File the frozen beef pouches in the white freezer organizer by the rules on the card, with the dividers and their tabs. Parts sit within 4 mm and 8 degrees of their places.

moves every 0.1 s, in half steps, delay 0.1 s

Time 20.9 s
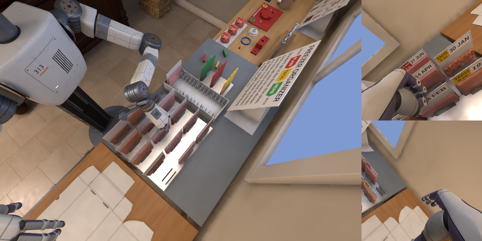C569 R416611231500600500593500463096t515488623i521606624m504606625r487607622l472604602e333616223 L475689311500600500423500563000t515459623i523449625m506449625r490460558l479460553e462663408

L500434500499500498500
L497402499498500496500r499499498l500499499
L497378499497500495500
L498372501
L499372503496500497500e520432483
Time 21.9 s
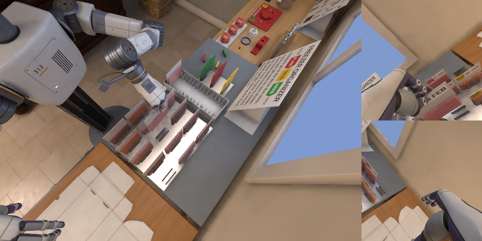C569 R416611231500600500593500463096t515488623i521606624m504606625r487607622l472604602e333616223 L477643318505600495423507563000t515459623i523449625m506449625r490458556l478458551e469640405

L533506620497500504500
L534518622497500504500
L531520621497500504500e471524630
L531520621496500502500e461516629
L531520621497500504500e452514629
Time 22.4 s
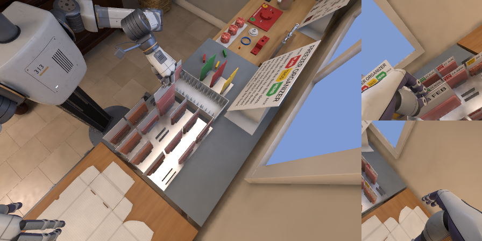C569 R417611231500600500593500463096t515488623i521606624m504606625r487607622l472604602e333616223 L485645346503600492423508563000t515459623i523449625m506449625r490458556l478458551e466645431

L532520623497500504500e442508627
L534520622497500504500
L533520620497500504500
L533526620497500504500
L531530617
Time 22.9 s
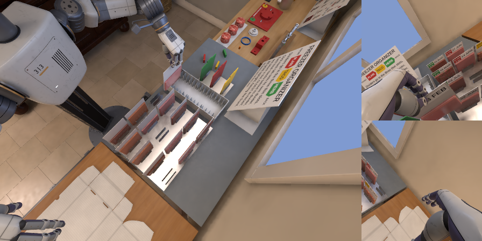C569 R417611231500600500593500463096t515488623i521606624m504606625r487607622l472604602e333616223 L492650375500599489422507563000t515459623i523449625m506449625r490458556l478458551e452646461

L526548602496500502500
L520570578
L513576547
L507562521
L503536505
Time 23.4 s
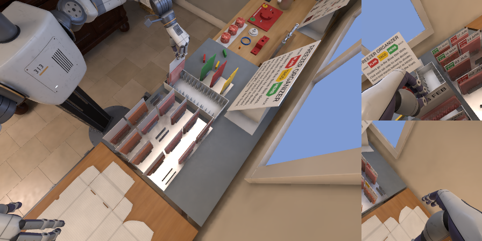C569 R416611231500600500593500463096t515488623i521606624m504606625r487607622l472604602e333616223 L497664394499599487422507563000t515459623i523448625m506449625r490458556l478458551e434641480

L500518500t506461475r500499500
hold
hold
hold
L497510508495504498500
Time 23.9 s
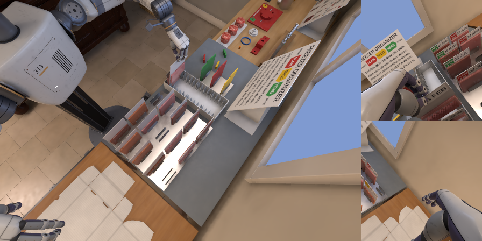C569 R416611231500600500593500463096t515488623i521606624m504606625r487607622l472604602e333616223 L497667394499599487422507563000t515459623i523449625m506449625r490457556l478458551e432640481

L496520518489506497500
L498526522
L502526517495502498500
L507528510
L508530507
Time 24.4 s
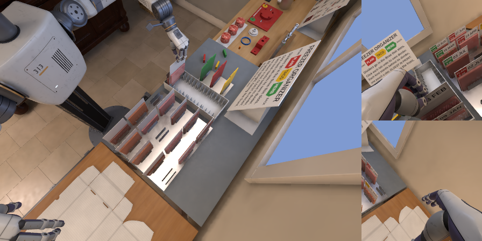C569 R416611231500600500593500463096t515488623i521606624m504606625r487607622l472604602e333616223 L497672397501598482424512564000t515459623i523448625m506449625r490457556l478458551e427636485

L507530505
L502526504502500499500
L499518503
hold
hold
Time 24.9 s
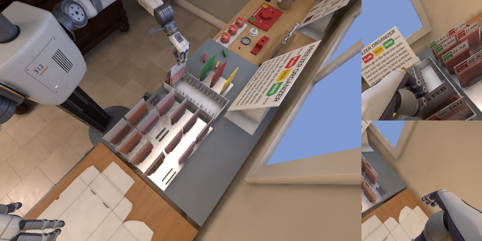C569 R416611231500600500593500463096t515488623i521606624m504606625r487607622l472604602e333616223 L498678398501599483425512565000t515459623i523449625m506449625r490457556l478458551e427636485

hold
hold
L494518492507500492500
L486536482515500485500
L482548478515500485500
L486546482512500489500
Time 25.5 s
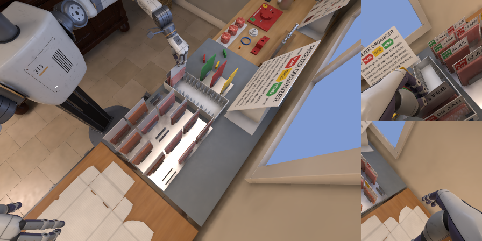C569 R416611231500600500593500463096t515488623i521606624m504606625r487607622l472604602e333616223 L497681397505599487425512565000t515459623i523449625m506449625r490457556l478458551e427638485

L491536491
L496528497t503469484i496517492m498516491
L500514500t501489496i499506498m499506497
L503504496t500501500i500499500m500499500
Lt500503500i499497500m500497500
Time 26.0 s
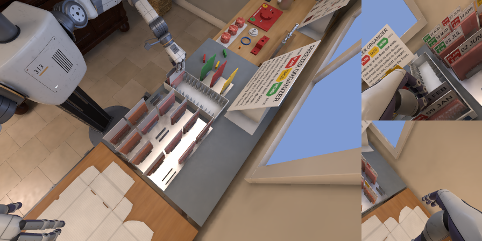C569 R416611231500600500593500463096t515488623i521606624m504606625r487607622l472604602e333616223 L496689395510599492426512566000t515459624i524448626m506449625r490457556l478458551e428642484

Lt500504500i499495500m500495500
Lt500508500i500490500m500490500r500501502l501502502
Li500493500m500492500r500502506l500501503
Lt500504501i501496500m500496500r500502506l501502506
Lr500500502l500501504
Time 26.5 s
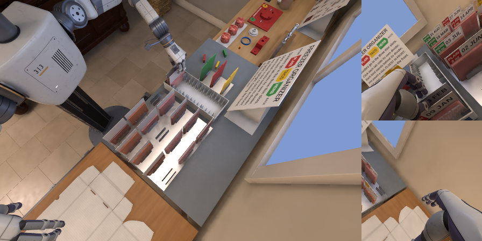C569 R416611231500600500593500463096t515488623i521606624m504606625r487607622l472604602e333616223 L496689394510599492426512566014t515467624i523439625m506439625r490459559l478459553e428642483

L500498500r500500502l500500502
L500482500r500500502l500500502
L499460498
L500434482r500500502
L498422461501500502500t500499500r500500502l501500501
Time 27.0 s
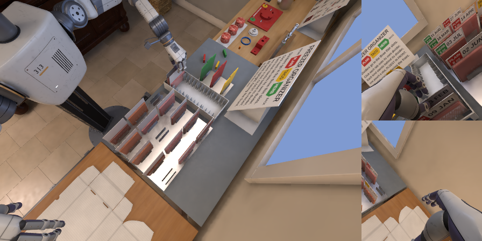C569 R417611231500600500593500463096t515488623i521606624m504606625r487607622l472604602e333616223 L496686394510599492426512566016t515469625i524438626m506438625r490459564l478460558e428641484

L497438425e562554441
L497470398504498503500l500500501e579572414
L495494381505498504500
L494498377505498504500
L494500379503498505500
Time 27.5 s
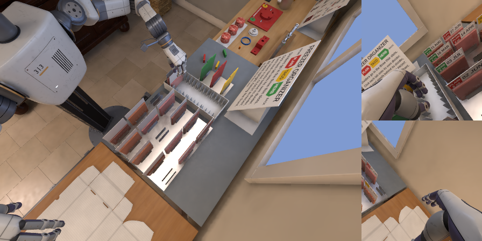C569 R416611231500600500593500463096t515488623i521606624m504606625r487607622l472604602e333616223 L495675377508600494425510565015t515468625i524438626m506438625r490459566l478461559e442653469

L494500379502498504500
L494500379504498503500
L494500379504500503500
L494500379504500503500
L494500379502498504500
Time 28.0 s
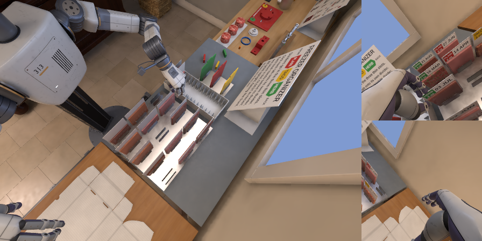C569 R416611231500600500593500463096t515488623i521606624m504606625r487607622l472604602e333616223 L494675348504600497424505564015t515468625i524438626m506438625r490459566l478461559e457662440

L494500379502498504500
L495500381502498504500
L495504381504498503500
L493508382e505482389
L492518389501500502500
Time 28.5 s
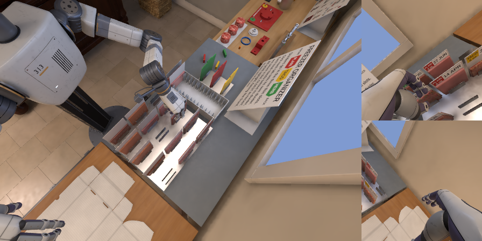C569 R416611231500600500593500463096t515488623i521606624m504606625r487607622l472604602e333616223 L492675320501600499423501563015t515468625i524438626m506438625r490459566l478461559e463662411

L495524403
L497526429500500500500
L499520455
L501510479
L499504494
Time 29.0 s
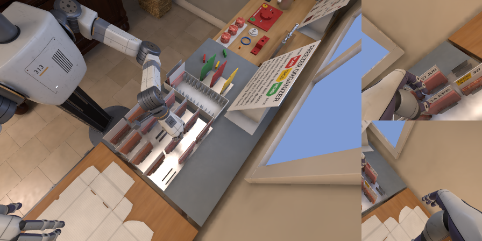C569 R416611231500600500593500463096t515488623i521606624m504606625r487607622l472604602e333616223 L491680299500600501423499563015t515468625i524438626m506438625r490459566l478461559e461659392

hold
hold
hold
L504520500
L507538501t500494500i500506500m500505500
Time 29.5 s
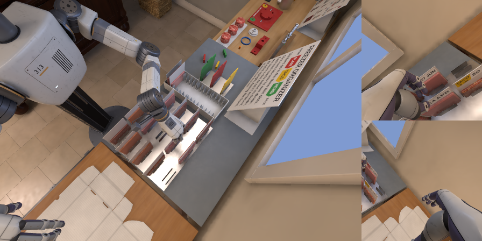C569 R416611231500600500593500463096t515488623i521606624m504606625r487607622l472604602e333616223 L491680298500600500423500563015t515468625i524438626m506438625r490459566l478461559e461660391

L505550502
L503542501t500494500i500506500m500505500
L500526500t500494500i500506500m500505500
Lt500494500i500506500m500505500
Lt500497499i499502499m500501499
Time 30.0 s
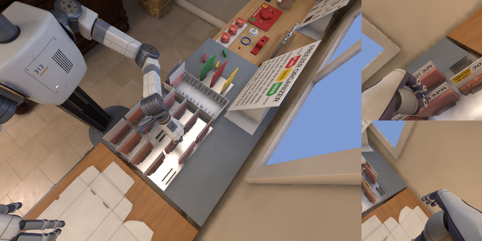C569 R416611231500600500593500463096t515488623i521606624m504606625r487607622l472604602e333616223 L492689298500600500423500563000t515460625i524446626m506445626r490459566l478461559e459664393

Lt502481492i497509496m499507496r500500499l501500499
Lt505465481i495517491m499515491r500500497l501500497
Lt507457471i494523487m498520487
Lt507458472r500500497l501500497
L500498500m501520487r500500497
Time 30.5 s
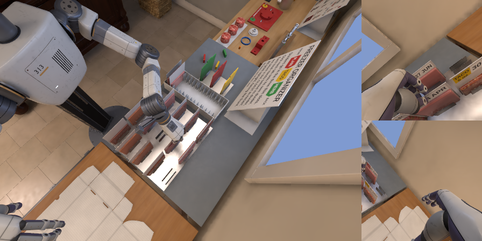C569 R417611231500600500593500463096t515488623i521606624m504606625r487607622l472604602e333616223 L492689298500600500423500563000t515457624i525447625m505447624r490459563l479461557e459664393

Lt506459473i493523487l500500498
Lr500500497l500500498
hold
Lr500499497l500499498
hold
L500496500
